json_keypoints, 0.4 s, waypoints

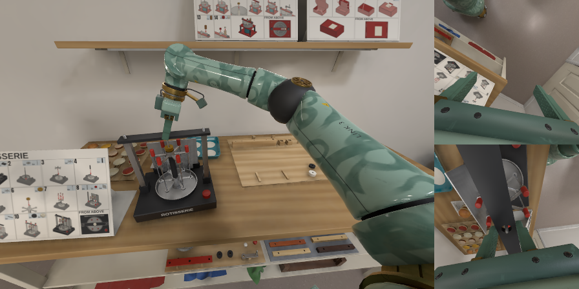R 583 -60 1206, 8 33 -94, -97 23 0, 36. L 450 601 1245, 0 0 -100, -1 100 0, 110. Base. Head -25 34. Camera 132 -37 1437, 76 -35 -55, -42 -91 0
{"right": {"points": [572.8, -99.8, 1318.9, 609.6, -66.6, 1206.1, 555.6, -53.6, 1206.0]}, "left": {"points": [449.7, 600.2, 1365.5, 449.0, 665.7, 1245.8, 450.1, 535.7, 1245.2]}, "base": [0.0, 0.0, 0.000], "head": [-0.431, 0.585]}

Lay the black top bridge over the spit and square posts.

{"right": {"points": [573.2, -98.9, 1318.6, 622.5, -68.7, 1205.8, 543.3, -49.7, 1205.7]}, "left": {"points": [449.7, 600.3, 1365.4, 449.0, 665.8, 1245.7, 450.1, 535.8, 1245.1]}, "base": [-0.1, 0.0, 0.000], "head": [-0.432, 0.586]}
